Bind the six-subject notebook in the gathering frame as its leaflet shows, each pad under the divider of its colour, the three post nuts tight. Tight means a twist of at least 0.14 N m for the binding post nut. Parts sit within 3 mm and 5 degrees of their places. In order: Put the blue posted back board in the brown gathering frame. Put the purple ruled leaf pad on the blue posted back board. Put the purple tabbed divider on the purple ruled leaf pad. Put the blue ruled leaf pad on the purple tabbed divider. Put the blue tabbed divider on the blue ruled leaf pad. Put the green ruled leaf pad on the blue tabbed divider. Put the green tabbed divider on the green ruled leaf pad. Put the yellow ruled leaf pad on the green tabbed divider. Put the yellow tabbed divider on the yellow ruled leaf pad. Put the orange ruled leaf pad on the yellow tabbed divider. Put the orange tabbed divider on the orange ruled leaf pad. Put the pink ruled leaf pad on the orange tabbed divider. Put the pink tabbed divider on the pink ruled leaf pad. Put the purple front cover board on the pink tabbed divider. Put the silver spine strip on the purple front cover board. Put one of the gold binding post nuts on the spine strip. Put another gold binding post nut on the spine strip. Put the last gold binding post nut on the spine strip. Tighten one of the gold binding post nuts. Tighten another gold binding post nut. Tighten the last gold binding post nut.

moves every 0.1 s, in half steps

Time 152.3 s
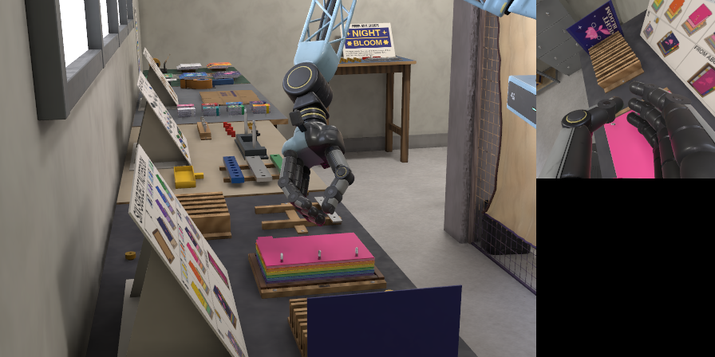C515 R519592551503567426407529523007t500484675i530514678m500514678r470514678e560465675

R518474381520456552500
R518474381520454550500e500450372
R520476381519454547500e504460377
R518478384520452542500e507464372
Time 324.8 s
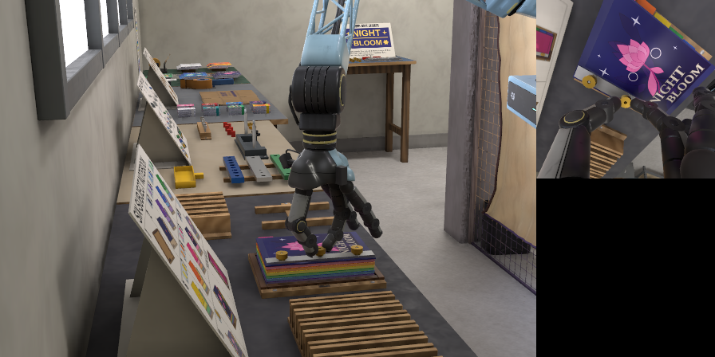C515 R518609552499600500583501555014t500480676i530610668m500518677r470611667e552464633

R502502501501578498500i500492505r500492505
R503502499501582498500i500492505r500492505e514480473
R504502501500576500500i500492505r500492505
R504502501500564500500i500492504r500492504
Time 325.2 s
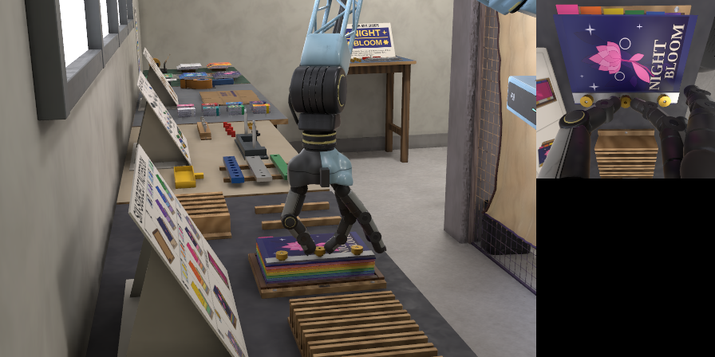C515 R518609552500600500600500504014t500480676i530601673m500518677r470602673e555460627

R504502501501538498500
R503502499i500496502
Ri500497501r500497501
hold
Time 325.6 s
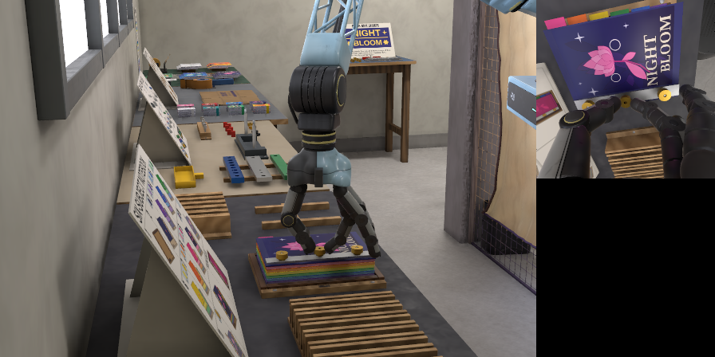C515 R518609552500600500600500493014t500480676i530596676m500518677r470596676e556459625

R504502501500502500500t500511496i500500499m500487495r500499500
R504502501500512500500t500518493i500504498m500477490r500503499
R504500501500524500500t500523490i500503499m500471485r500502499
R504502501500544500500i500500501r500501500
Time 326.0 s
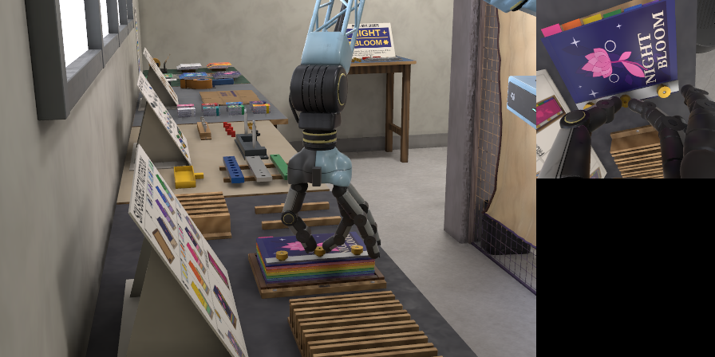C515 R518608551500600500598500481002t500487674i530598674m500512675r470597675e557458624

R503504499501562498500t500520491i500498501m500477490r500498501
R500508500501580498500t500511495i500499501m500481491r500499500
R501508498499594497500t500512495m500480491
R500508500500604500500t500513494m500479490
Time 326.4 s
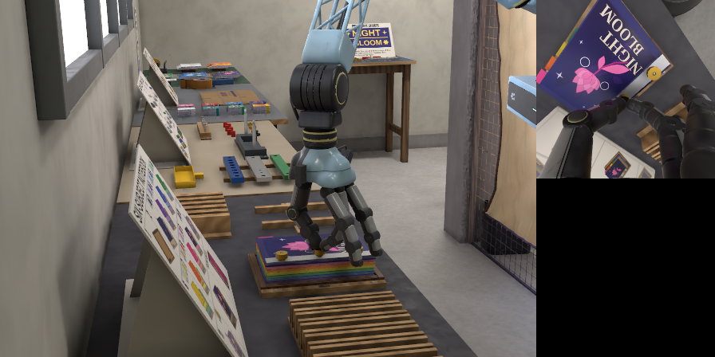C515 R518608551500600500571500429000t500489673i530597676m500511675r470596675e561453617

R502510501501608498500t500514494i500499500m500478489
R502510501501610498500
R502510501501610498500t500514493i500498500m500477488r500499501
R502510501501610498500
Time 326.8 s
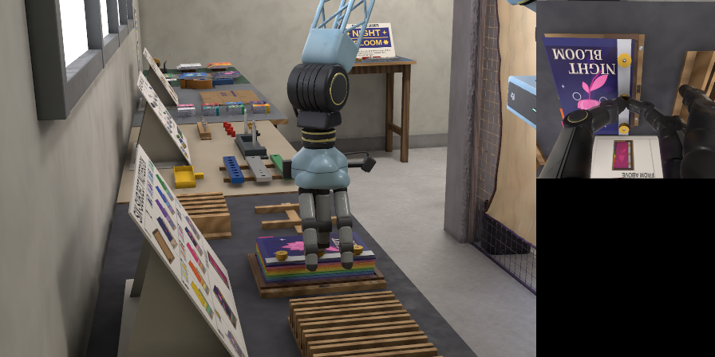C515 R518608551500600500511500401000t500489673i530596676m500511675r470596675e566449607

R503506502500612500500
R503504502500614500500
R503504502501614498500
R503504502501614498500
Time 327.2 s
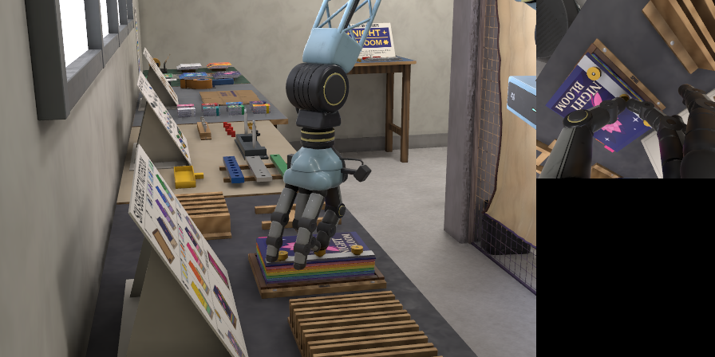C515 R518608551500600500429500430000t500489673i530595676m500511675r470595676e571447597

R503506502501616498500
R503506502501618498500
R503508502501618498500
R505508503503618499500
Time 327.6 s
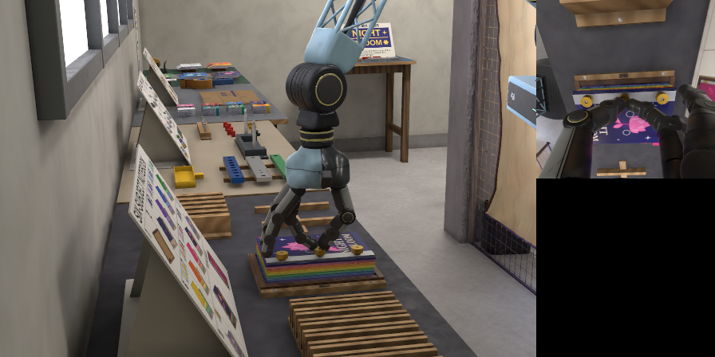C515 R517608552500600499400500495000t500489673i530595676m500511675r470595676e577446586

R506510502503620499500
R506510502503620499500
R506510502503618499500
R506510502503616499500
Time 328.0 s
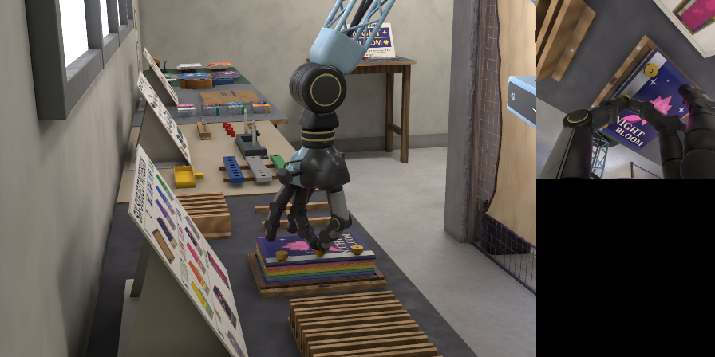C515 R518608552500600500430500571000t500488673i530595676m500511675r470595676e584447575

R504510501500614500500
R504510501500614500500
R504510501501614498500
R506510499503612499500
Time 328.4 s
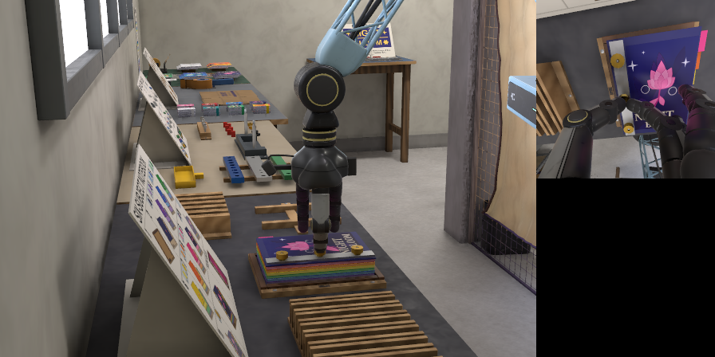C515 R518608552500600499514501599000t500488673i530595676m500511675r470595676e590449565

R506510499503608499500
R503510499503606499500
R503510499501606498500
R503510499501604498500
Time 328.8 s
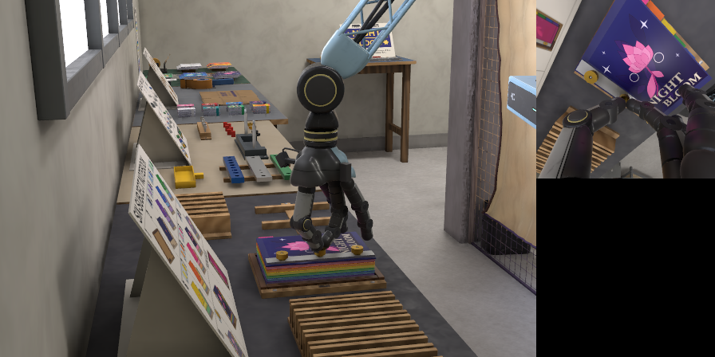C515 R519608552500600499572501570000t500488673i530595676m500511675r470595676e597453555

R503510499501602498500
R503510499501590498500
R502510501501554498500
hold
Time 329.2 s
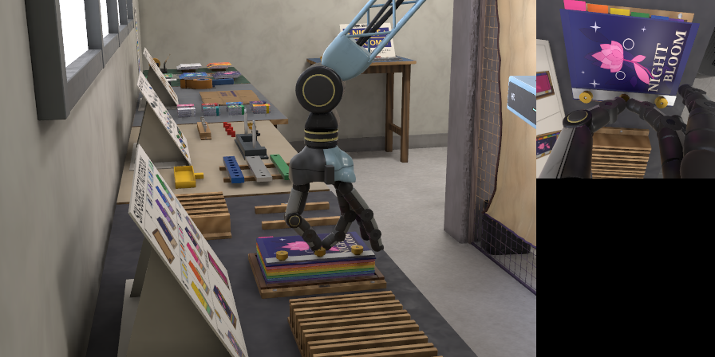C515 R519608551500600499598501518000t500488673i530595676m500511675r470595676e601457548

hold
R501508503t500515493r500499500
R501504503t500511495i500504498m500482491r500504498
R501502503t500500499i500517491m500495498r500516491
R499498502501494498500t500489502i500527484m500509502r500522487
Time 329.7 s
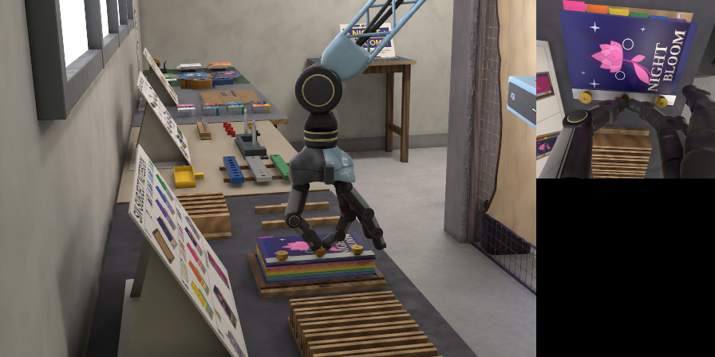C515 R519608551500600499598500517000t500488673i530605671m500510675r470604671e601457548

R499498502500460500500t500487502m500513503r500520487
R497500501500422500500t500485503i500514489m500514504r500514490
R499500502500402500500m500507502r500510492
R500500500500398500500t500496501
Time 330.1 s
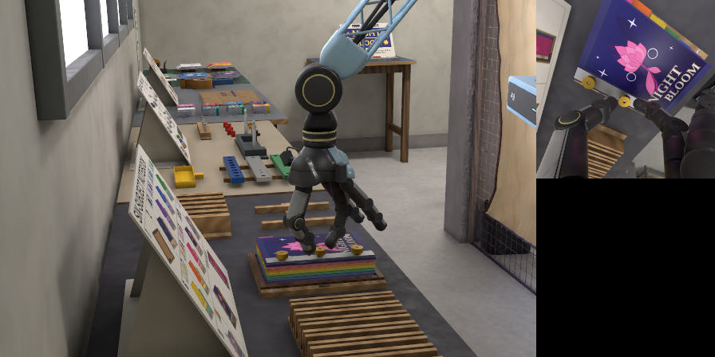C515 R519608552500600500581500559025t500474676i530621660m500523678r470622660e598454553

R501500498500398500500t500501500i500505496
R500500500500396500500
R500500500498394499500i500503497
R500498500498392499500
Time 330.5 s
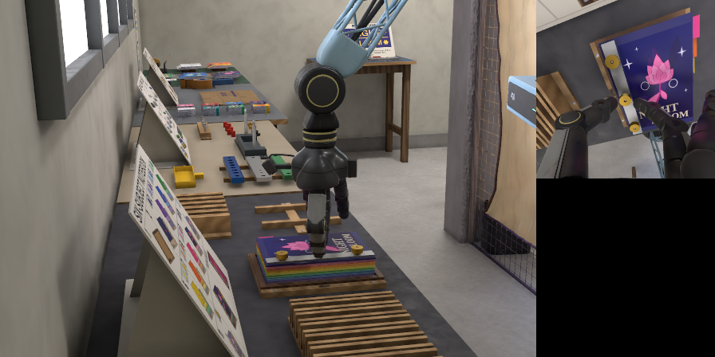C515 R519608552500600500510500600025t500475676i530625657m500523678r470624657e592450562

R502500501498390499500
R500500500497390501500
R500500500497390501500
R499500502500388500500
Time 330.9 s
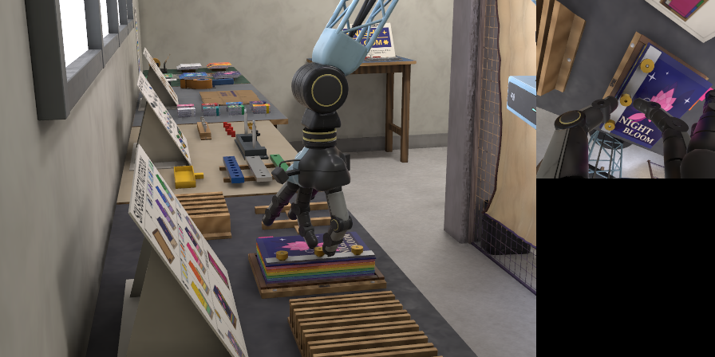C515 R519608552500600500435500576025t500475676i530625657m500523678r470624657e585447573

R502500501500386500500
R500500500498384499500
R499500502498384499500
R499500502498384499500
